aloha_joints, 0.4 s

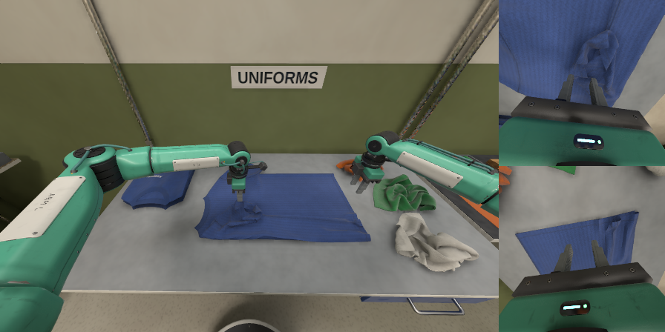R joints 78 62 -81 90 84 -89 -62, 609 -442 930, -1 0 -100, -100 0 1, 38. L joints 86 21 -97 92 -95 82 -19, 591 38 900, 0 0 -100, -100 0 0, 32. Torso joints 635. Base. Head 0 40. Camera 141 -2 1436, 76 0 -65, 0 -100 0
[1.494, 0.375, -1.687, 1.605, -1.653, 1.430, -0.329, 0.29, 1.353, 1.085, -1.408, 1.577, 1.467, -1.550, -1.087, 0.35, 0.635, 0.000, 0.000, 0.000, 0.001, 0.697]

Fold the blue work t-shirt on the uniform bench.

[1.429, 0.388, -1.735, 1.740, -1.738, 1.384, -0.191, 0.29, 1.353, 1.084, -1.408, 1.577, 1.467, -1.550, -1.087, 0.35, 0.635, 0.000, 0.000, 0.000, 0.000, 0.697]
